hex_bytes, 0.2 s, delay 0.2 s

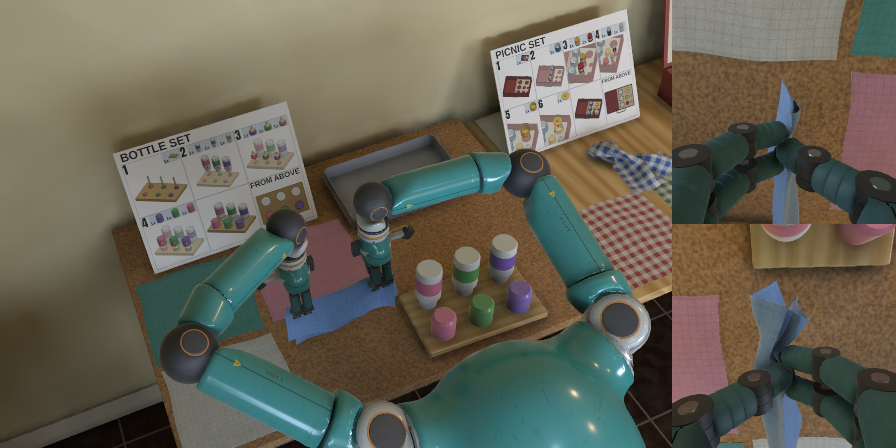R 10 1243 1006, 0 100 3, 38 3 -93, 0, tips 0 -3 141, 12 6 144, -12 7 144. L -147 1244 944, -1 100 2, -37 -2 93, 0, tips 0 4 141, 12 -6 144, -12 -6 144. Base. Camera 1405, -4 73 68, 100 6 0

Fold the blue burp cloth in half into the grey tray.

8156987BB8C57FB802FFF8008008008008008008008008007EF9717C0733816802FFF800800800800800800800800800800800800
